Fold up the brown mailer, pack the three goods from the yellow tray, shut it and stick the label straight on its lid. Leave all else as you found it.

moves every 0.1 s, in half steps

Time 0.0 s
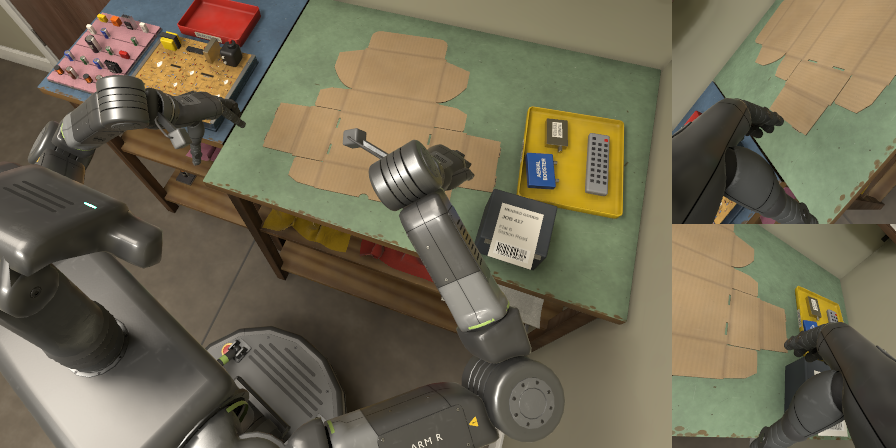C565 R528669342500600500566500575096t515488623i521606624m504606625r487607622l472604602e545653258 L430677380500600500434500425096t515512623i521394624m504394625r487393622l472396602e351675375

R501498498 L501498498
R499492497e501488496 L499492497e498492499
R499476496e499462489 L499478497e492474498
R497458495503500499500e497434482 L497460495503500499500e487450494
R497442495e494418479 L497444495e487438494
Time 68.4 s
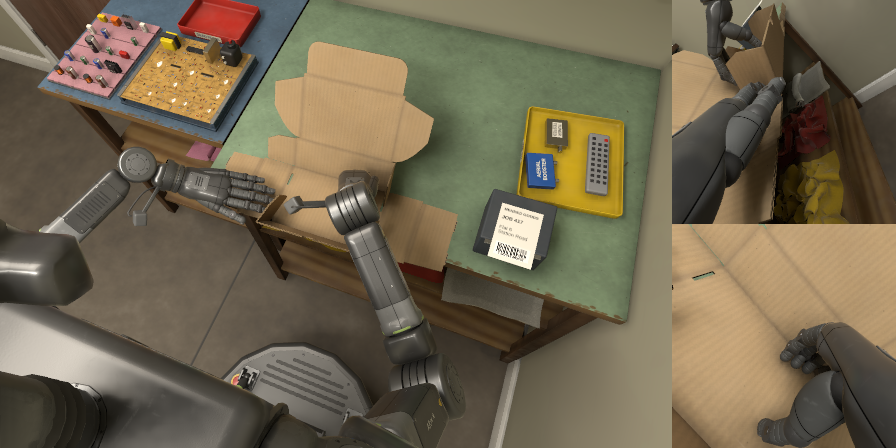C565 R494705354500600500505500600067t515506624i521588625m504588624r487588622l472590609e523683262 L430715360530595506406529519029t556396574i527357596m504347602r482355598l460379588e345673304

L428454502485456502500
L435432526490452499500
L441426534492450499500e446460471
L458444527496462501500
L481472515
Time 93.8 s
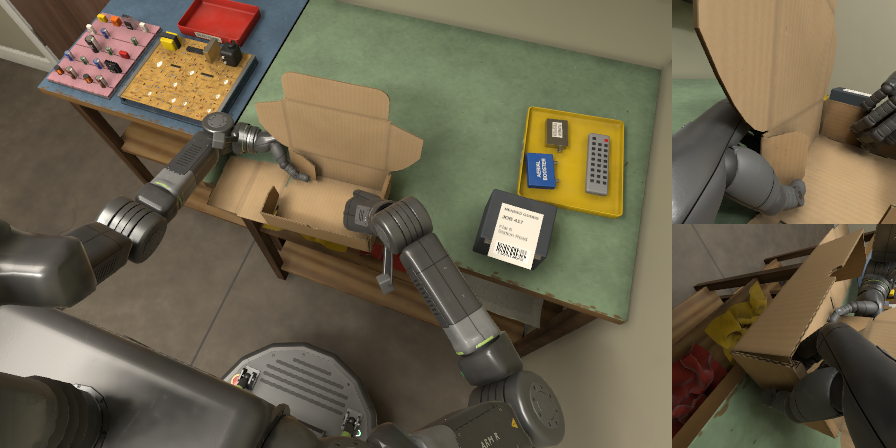C565 R506702345533584543407521532008t521535626i520559626m505557621r487554621l481532578e550668253 L474704378564549440423544454040t516479623i521425625m504425625r488424621l472422609e398671330

Rt499516496i501498500m500496500l502502504 Lt478515497
Rt502529488i500488496m500490494 Lt480515497
Rt502528487l501502504 Lt482516498
Ri500488495m501490493 Lt483517498
Rm501490494 Lt484517498
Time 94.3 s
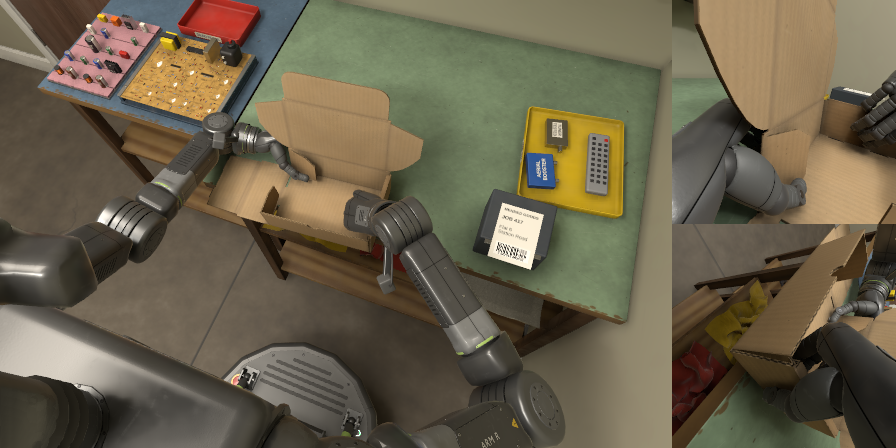C565 R507702345534584543407521531003t522537625i522556625m505554620r487554621l481532578e550668253 L474704378564549441423544454040t518479623i521425625m504425625r488424621l472422609e398671330

Ri499488495 Lt485517499
Lt482515498
Lt488517499
Lt484515499
Lt490516500
Lt486516499
Lt487515499
Lt488515500
Lt489514500
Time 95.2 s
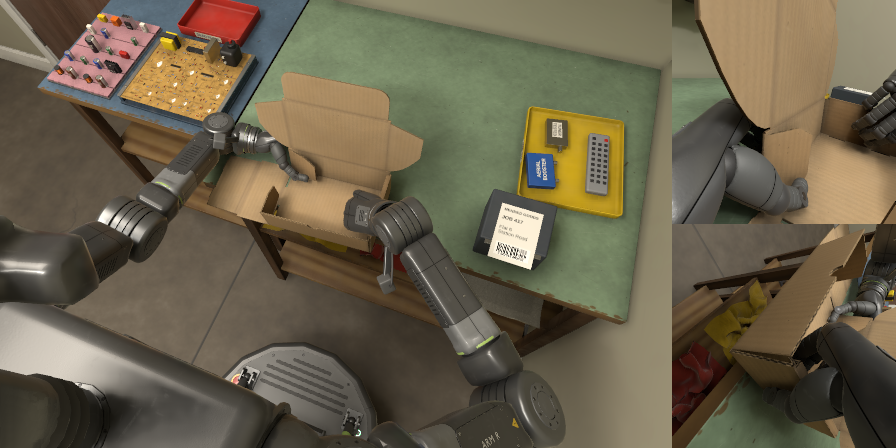C565 R507702345533584543407521531003t522536625i523555625m505553620r487554621l481532578e550668253 L474704378564549441423544454040t520480622i521425625m504425625r488424621l472422609e398671330

Lt491513500
Rt497509497i498500500m500494500r500501501l502501501 Lt492512500
Rt492499499 Lt490512500
Rt490498499i498498500m499494500l502501502 Lt489511500
Rt489499499i498496500m499494500l501502504 Lt489511500
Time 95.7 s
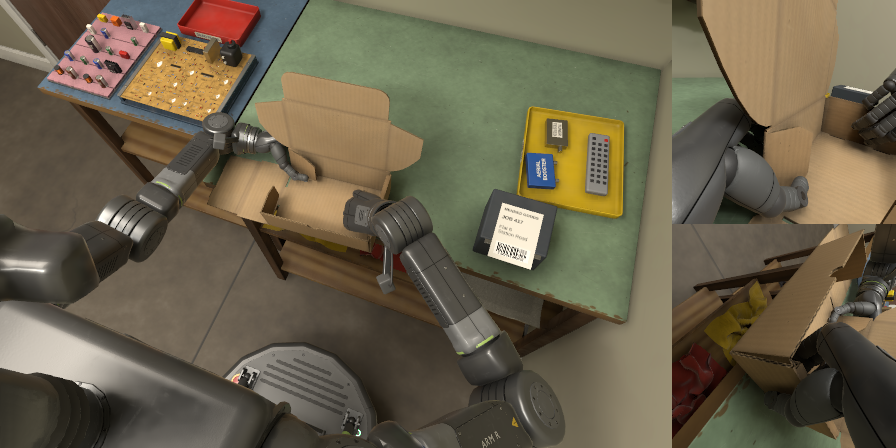C565 R506703345533584543407520531006t517533625i521556625m504552621r487555622l481532577e550668253 L474705378563550441423543454039t521479621i521425625m504425625r488424621l472422609e398671330

Rt493503498i498495499m500494500l501502505 Lt489510500
Rt496508498i499497500m501494500l500503506
Lt489510500
R508510502 Lt489509501
Rt502510499i503505501m501502501l503502500
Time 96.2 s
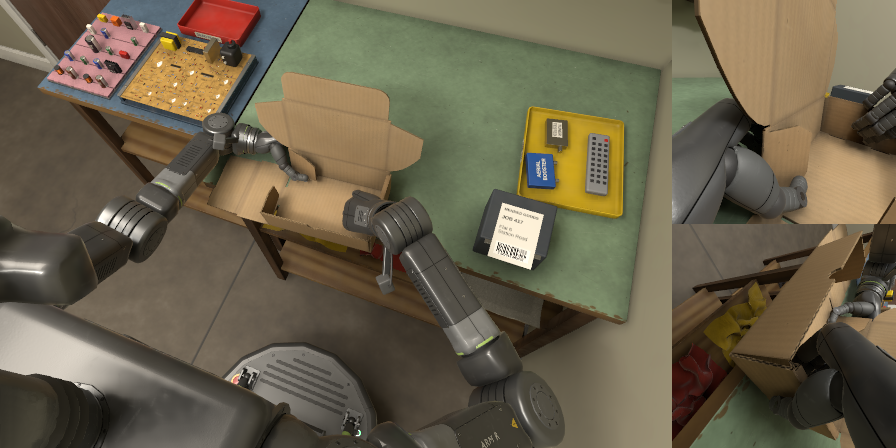C565 R506703345532584543407520532006t511532625i519554626m503551624r487555622l480532579e550669253 L474705378563550441423544454039t520478620i521425625m504425625r488424621l472422609e398671330

Rt504514497m501503500 Lt489508501
Rt505518496i503505501m502504500
Rt506520494i501503500m501501499l502502502 Lt488508501
Rt506520493i500499499m501498498l501501503
Ri499496498m499494498l501500503
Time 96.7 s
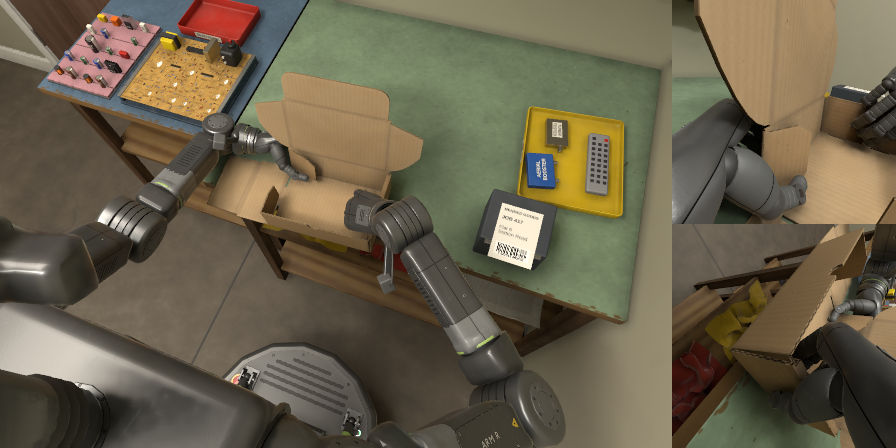C565 R507702345534584543408521532007t515536625i522560627m505556624r487555622l482534578e550668253 L474705378563550441423543454038t520477621i521425625m504425625r488424621l472422609e398671330

R500516500 Lt487510501
R500526500 Lt487511502
R502530501
R503530499t501502499i499496500m500496500l500500502 Lt486512502
Rt502503499i499495500m500495500l500500503
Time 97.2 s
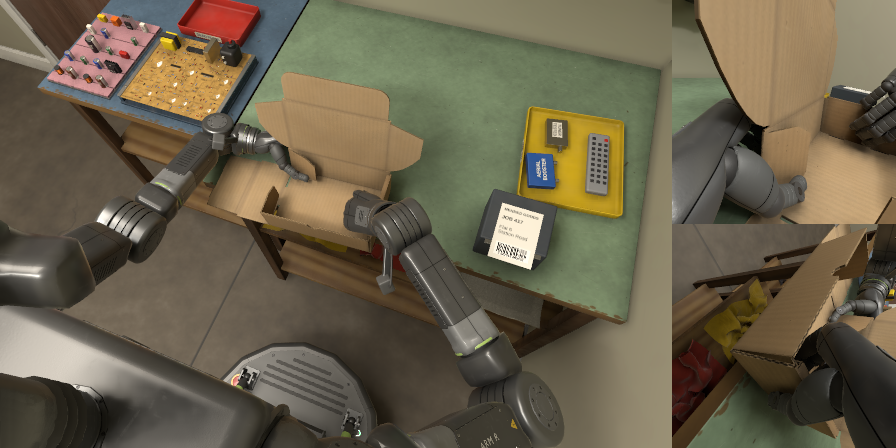C565 R507703345534583544408521532005t515535625i521557625m504554623r487555622l481532577e550669253 L474705378563550441423544454037t519477622i521425625m504425625r488424621l472422609e398671330

Rt502505498i499495499m500494500l501501504 Lt486514501
Rt503509497l502503505
Rt504513496i500502500m501496498l503505507 Lt485515501
Rt504517495i501506500m501498497 Lt485516500
Lt484516500
